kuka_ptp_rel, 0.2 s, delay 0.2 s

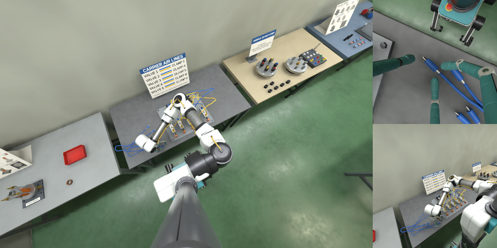R joints 80 3 -117 114 76 -82 33, 325 68 25, -3 -24 -97, 12 96 -24, 44, tips 0 -47 200, 16 10 200, -17 10 200. Torso joints 502. Base. Head -28 69. Camera 26 -29 1141, 32 -17 -93, -46 -89 0

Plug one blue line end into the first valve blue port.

PTP_REL {A1 0.05, A2 2.87, A3 0.63, A4 1.00, A5 -2.37, A6 2.82, A7 -1.56}
GRIP(44.7)
